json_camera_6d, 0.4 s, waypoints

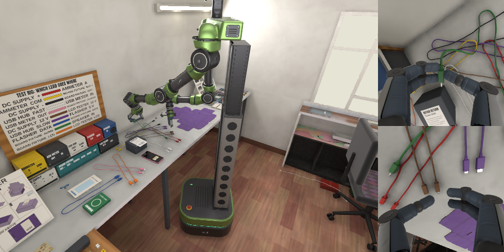R -157 3 1774, -1 84 54, -21 -53 82, 22, tips 0 -20 130, 12 18 131, -12 19 131. L -446 -38 1666, -33 72 62, 90 3 44, 5, tips 0 12 128, 12 -10 130, -12 -10 131. Base. Camera 1757, 2 -86 -50
{"right": {"position": [-0.157, 0.003, 1.774], "rotation": [-0.978, 0.108, -0.180, -0.210, -0.527, 0.824], "gripper": 0.022, "thumb": [0.000, -0.020, 0.130], "index": [0.012, 0.018, 0.131], "middle": [-0.012, 0.019, 0.131]}, "left": {"position": [-0.446, -0.038, 1.666], "rotation": [-0.293, -0.697, 0.655, 0.898, 0.034, 0.438], "gripper": 0.005, "thumb": [0.000, 0.012, 0.128], "index": [0.012, -0.010, 0.130], "middle": [-0.012, -0.010, 0.131]}, "base": [0.000, 0.000, 0.000]}

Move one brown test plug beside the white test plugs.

{"right": {"position": [-0.156, 0.061, 1.801], "rotation": [-0.966, 0.132, -0.223, -0.259, -0.522, 0.813], "gripper": 0.021, "thumb": [0.000, -0.020, 0.130], "index": [0.012, 0.018, 0.131], "middle": [-0.012, 0.019, 0.131]}, "left": {"position": [-0.447, -0.038, 1.666], "rotation": [-0.293, -0.697, 0.655, 0.898, 0.034, 0.438], "gripper": 0.000, "thumb": [0.000, 0.009, 0.126], "index": [0.012, -0.007, 0.128], "middle": [-0.012, -0.006, 0.128]}, "base": [0.000, 0.000, 0.000]}
